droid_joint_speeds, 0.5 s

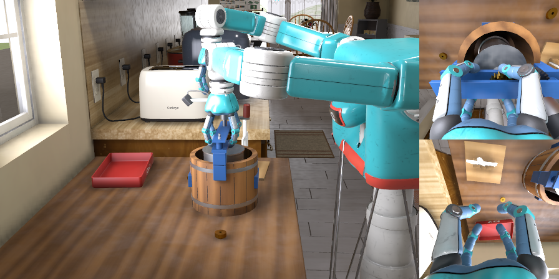R joints 92 67 -68 99 105 -99 15, 464 -276 266, 0 -1 -100, 79 61 -1, 43, tips 0 -29 123, 28 0 123, 0 28 123, -28 0 123. L joints 97 23 -75 83 -83 89 27, 440 -13 180, 0 0 -100, 61 -79 0, 46, tips 0 30 122, 30 0 122, 0 -30 122, -29 0 122. Torso joints 436. Base. Camera 455 1204 534, 1 -96 -28, -100 -1 -3

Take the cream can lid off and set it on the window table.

[0.00, 0.00, 0.00, 0.00, 0.00, 0.00, 0.00, 0.65, 0.000, 0.000, 0.000, 0.000, 0.000, 0.000, 0.000, 0.000, 0.000, 0.000, 0.000, 0.000, 0.01, 0.04, 0.04, 0.03, 0.02, 0.00, 0.00, 0.75, 0.000, 0.000, 0.000, 0.000, 0.000, 0.000, 0.000, 0.000, 0.000, 0.000, 0.000, 0.000, 0.000, 0.000, 0.000, 0.000]
